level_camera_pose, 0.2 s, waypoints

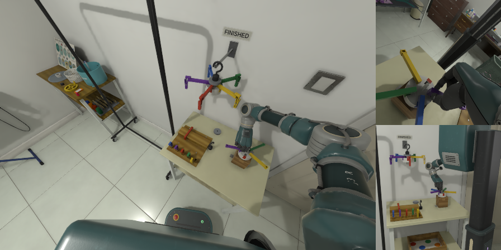R 305 638 314, 7 100 -5, -28 -3 -96, 0, tips 15 36 124, 16 57 125, 7 45 63, -11 43 55, -22 42 50. Base. Camera 788, 0 80 60, 100 0 0
R576659329507600495472497404000t500500500i500500500m500500500r500500500l500500500 B500500500

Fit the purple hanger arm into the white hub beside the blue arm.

R576661329507600495472497404000t501513496i502487495m500499500l501500500
